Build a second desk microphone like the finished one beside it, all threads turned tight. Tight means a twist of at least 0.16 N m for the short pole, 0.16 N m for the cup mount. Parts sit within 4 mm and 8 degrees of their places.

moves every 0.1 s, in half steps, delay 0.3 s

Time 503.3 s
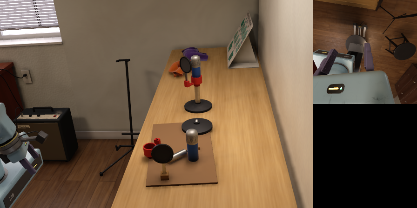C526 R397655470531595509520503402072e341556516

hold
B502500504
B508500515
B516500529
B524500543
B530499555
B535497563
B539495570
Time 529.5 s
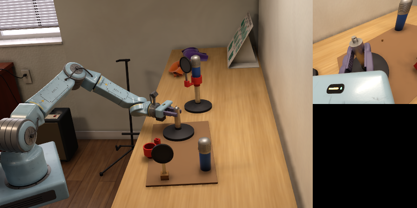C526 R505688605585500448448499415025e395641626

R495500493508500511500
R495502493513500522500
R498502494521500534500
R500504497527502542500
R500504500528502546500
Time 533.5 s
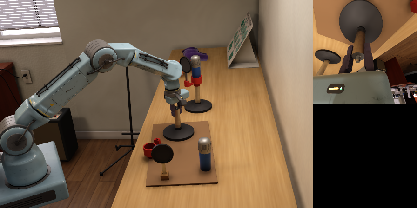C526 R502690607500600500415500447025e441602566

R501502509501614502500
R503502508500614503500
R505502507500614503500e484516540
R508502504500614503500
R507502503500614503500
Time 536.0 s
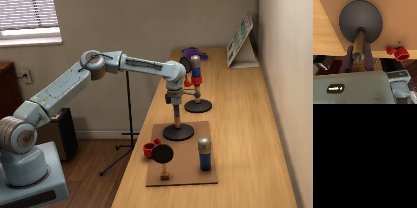C526 R504690605500600500507500400025e424623604

hold
R500504497500500500510
R501504494500496500500
R503504493500484500500
R504500495500466500500
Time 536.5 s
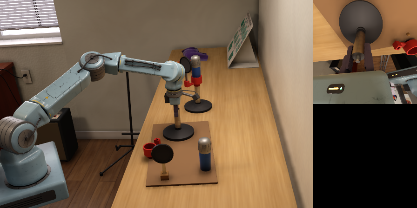C526 R504690606500600500490500400025e423625606

R509498499500436500500
R514500502500408500500
R513500505500394500500e519482475
R511500509500390500500e519484475
R511500512500388500500e519484475
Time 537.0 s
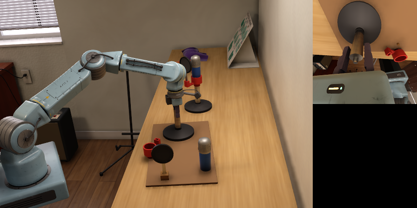C526 R505691604500600499526499404035e425623603

R509498513502388499500e519484475
R506500515500386500500
R502500516500386500500
R499498516500388500500
R494500516500390500500
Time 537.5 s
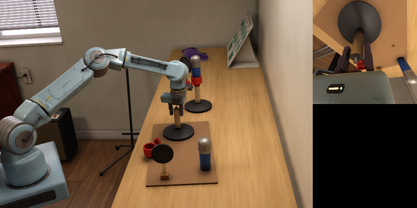C526 R508691607500600500597500474035e430618597

R492500516500386500500
R489500512500386500500
R487498509500386497500
R485500506499388498500
R482500503500384500500
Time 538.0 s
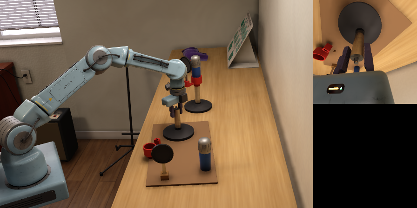C526 R507691612500600500569500572035e433614590

R484500499500386500500
R485500496500386500500
R484500494499386498500e504478475
R489500491500388500500e503480473
R489498488500384500500
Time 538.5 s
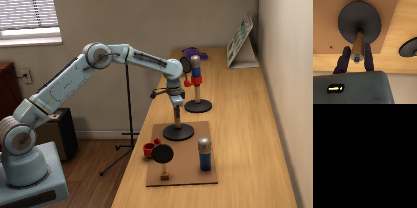C526 R503691612500600500471500596035e434607584

R492500486500386500500
R494500485502388499500
R498500484502388499500
R503500483499386498500
R506500484499388498500
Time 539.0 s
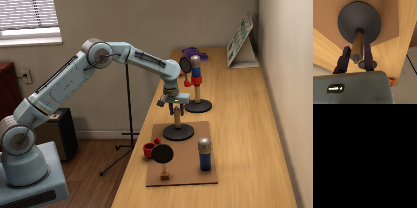C526 R500691610500600500402500522035e436602576

R507500485500392500500
R511500488500394500500
R513500494500400500500
R510500498500424500500
R508500501500448500478
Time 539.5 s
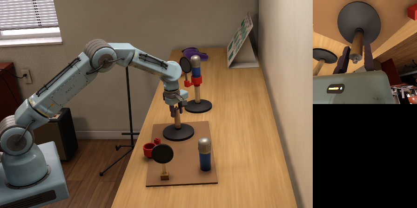C526 R501691605500600500432500426035e441602565

R505500504500474500500
hold
R498500501500514500500
R496500501500534500500
R494500502501562502500
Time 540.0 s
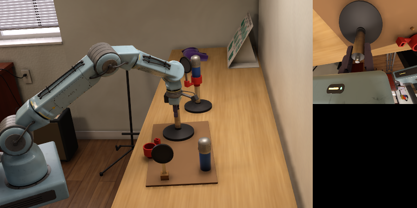C526 R504691606500600500479500402025e444604561

R492500503501590502500
R492502506501606502500
R493502507501608502500
R494502509500608500500
R497502510500614500500e479498539
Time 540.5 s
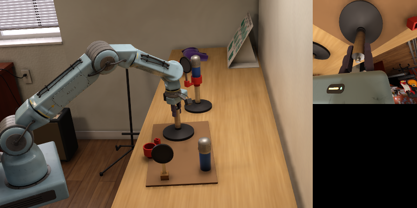C526 R502691606500600500432500427025e443603564

R500502510501614502500e480504541
R501502509501616502500e483508539
R504502509501614502500e487510534
R506502508500616503500
R507502507500616503500
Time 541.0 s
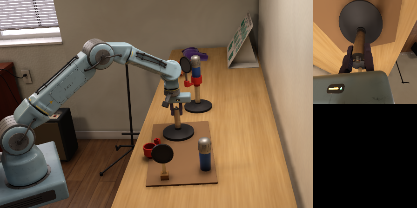C526 R501691610500600500405500532025e436603575

R508502504500614503500
R510502500500616503500
R510502500501614502500
R510502498501614502500
R509502496501616502500
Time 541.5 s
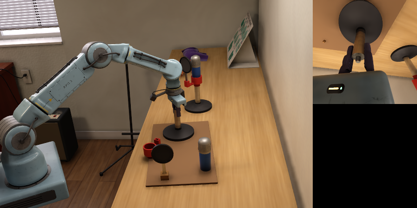C526 R504691612501600500472500596025e434606582

R509502491501616502500
R508502490502614503500
R505502489502614503500
R504502488501614502500
R501502487501614502500e488520525
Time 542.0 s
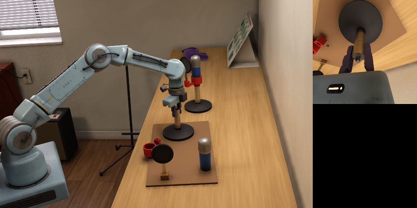C526 R507691611501600499571500571025e432612590

R499502488503614500500e487520526
R496502488501612502500e486520525
R495504489501614502500
R491504491500612500500
R490504492500614500500
